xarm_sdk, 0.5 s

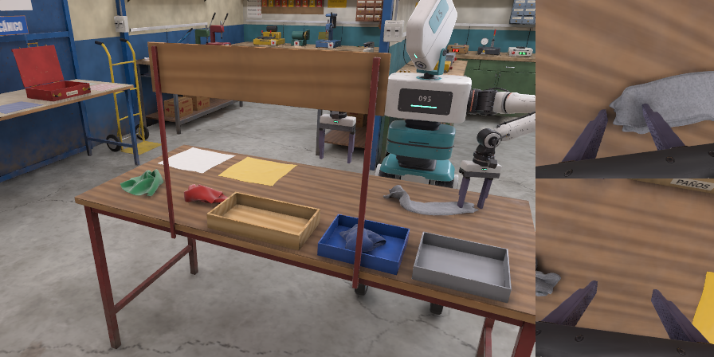R 434 -286 953, 0 0 -100, -4 -100 0, 102. L 370 224 817, 3 -6 -100, 42 -90 7, 66. Base. Camera 1971 86 1523, -85 -36 -39, -39 92 0
right.set_servo_cartesian([433.7, -285.9, 953.1, 179.9, 0.0, -2.1])
right.set_gripper_position(675)
left.set_servo_cartesian([369.9, 224.3, 817.4, 176.1, -0.2, 25.1])
left.set_gripper_position(436)
base.move(0.0, 0.0, 0.0)

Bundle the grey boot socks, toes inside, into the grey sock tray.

left.set_servo_cartesian([371.2, 221.4, 815.3, 176.1, -0.2, 25.1])
left.set_gripper_position(377)
base.move(0.1, 0.0, 0.0)
